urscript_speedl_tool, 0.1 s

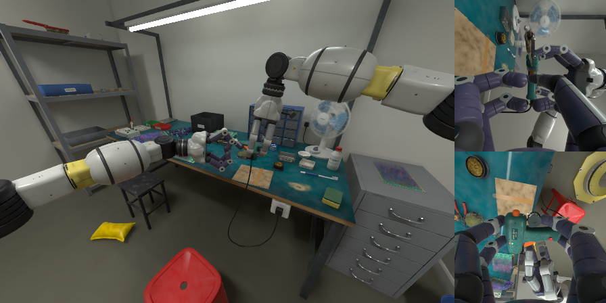R 140 303 650, -16 99 3, -22 -1 -97, 80, tips 30 -70 234, 29 36 234, -29 85 234, -29 -76 234. L 52 317 670, 99 8 13, 8 -100 1, 0, tips 0 7 237, 29 -18 173, -29 -18 173, -29 18 174. Camera 516, 0 45 89, 100 0 0

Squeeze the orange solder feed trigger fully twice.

speedl(in_tool([-0.001, 0.000, 0.000, 0.00, 0.00, 0.00]), a=5) # right
rq_move(172) # right
set_thumb([0.000, 0.000, 0.000]) # right
set_index([0.000, 0.000, 0.000]) # right
set_middle([0.000, 0.000, 0.000]) # right
set_ring([0.000, 0.000, 0.000]) # right
speedl(in_tool([-0.012, 0.002, 0.020, 0.00, 0.00, 0.00]), a=5) # left
rq_move(255) # left
set_thumb([0.000, -0.032, -0.016]) # left
set_index([0.000, 0.000, 0.000]) # left
set_middle([0.000, 0.000, 0.000]) # left
set_ring([0.000, 0.000, 0.000]) # left
